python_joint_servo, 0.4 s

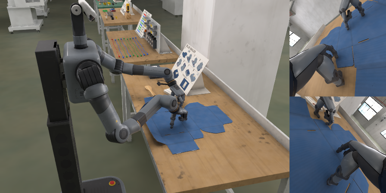R joints 14 15 -33 98 13 -62 12, 563 -56 16, 2 2 -100, 88 47 3, 64, tips 17 -11 122, 28 96 126, 6 44 75, -13 40 67. L joints 36 34 -32 68 80 -57 -53, 645 178 2, 5 -9 -99, -44 89 -10, 28, tips 17 -16 108, 27 -76 109, 6 -44 75, -13 -40 66. Torso joints 693. Base. Camera 44 -1319 907, 21 86 -46, 97 -24 -1
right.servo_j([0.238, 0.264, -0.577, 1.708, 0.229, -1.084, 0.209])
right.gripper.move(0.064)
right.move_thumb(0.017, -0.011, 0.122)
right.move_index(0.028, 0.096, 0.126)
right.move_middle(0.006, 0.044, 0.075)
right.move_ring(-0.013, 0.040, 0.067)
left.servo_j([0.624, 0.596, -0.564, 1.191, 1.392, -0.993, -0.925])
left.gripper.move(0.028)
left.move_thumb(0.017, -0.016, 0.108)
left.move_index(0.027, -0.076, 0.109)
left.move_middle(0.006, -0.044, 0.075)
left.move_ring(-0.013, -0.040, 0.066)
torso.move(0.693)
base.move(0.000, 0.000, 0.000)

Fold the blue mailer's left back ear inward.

right.servo_j([0.227, 0.263, -0.581, 1.687, 0.219, -1.056, 0.210])
right.gripper.move(0.049)
right.move_thumb(0.019, -0.009, 0.122)
right.move_index(0.028, 0.090, 0.127)
left.servo_j([0.609, 0.588, -0.574, 1.223, 1.360, -0.970, -0.864])
left.gripper.move(0.029)
left.move_thumb(0.017, -0.015, 0.108)
left.move_index(0.026, -0.077, 0.109)
left.move_ring(-0.013, -0.040, 0.067)
torso.move(0.692)
